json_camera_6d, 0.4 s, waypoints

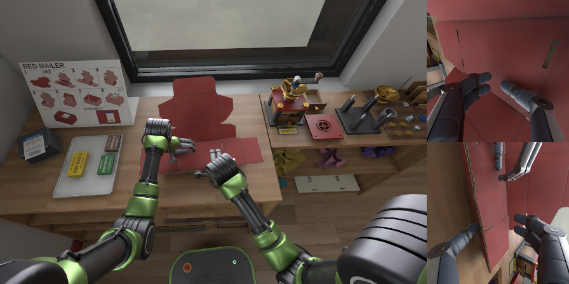R 7 78 828, -10 -30 95, -7 -95 -31, 59, tips 0 -40 146, 12 36 147, -12 35 147. L -109 35 926, 60 23 76, -77 40 49, 15, tips 0 13 142, 12 -20 146, -12 -20 147. Base. Camera 819, 0 -54 -84
{"right": {"position": [0.007, 0.078, 0.828], "rotation": [-0.992, 0.100, -0.070, -0.074, -0.948, -0.308], "gripper": 0.059, "thumb": [0.000, -0.040, 0.146], "index": [0.012, 0.036, 0.147], "middle": [-0.012, 0.035, 0.147]}, "left": {"position": [-0.109, 0.035, 0.926], "rotation": [0.198, 0.886, -0.420, -0.773, 0.405, 0.488], "gripper": 0.015, "thumb": [0.000, 0.013, 0.142], "index": [0.012, -0.020, 0.146], "middle": [-0.012, -0.020, 0.147]}, "base": [0.000, 0.000, 0.000]}

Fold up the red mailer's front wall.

{"right": {"position": [-0.001, 0.025, 0.861], "rotation": [-0.993, 0.101, -0.065, -0.079, -0.958, -0.277], "gripper": 0.060, "thumb": [0.000, -0.039, 0.146], "index": [0.012, 0.038, 0.147], "middle": [-0.012, 0.038, 0.147]}, "left": {"position": [-0.107, 0.051, 0.939], "rotation": [0.198, 0.875, -0.441, -0.768, 0.418, 0.485], "gripper": 0.057, "thumb": [0.000, 0.053, 0.148], "index": [0.012, -0.020, 0.147], "middle": [-0.012, -0.020, 0.147]}, "base": [0.000, 0.000, 0.000]}
